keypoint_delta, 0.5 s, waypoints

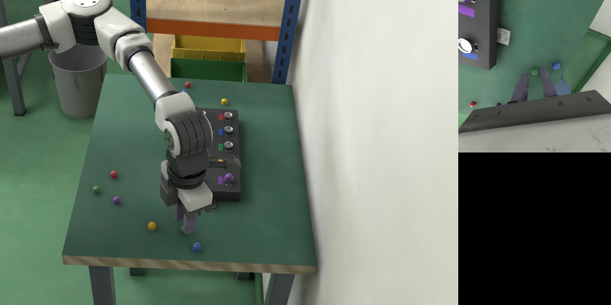R -13 867 713, 0 100 0, 51 0 -86, 26. Camera 1701, 6 69 72, 100 -8 0

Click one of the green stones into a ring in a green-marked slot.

R500517501501501500501501500
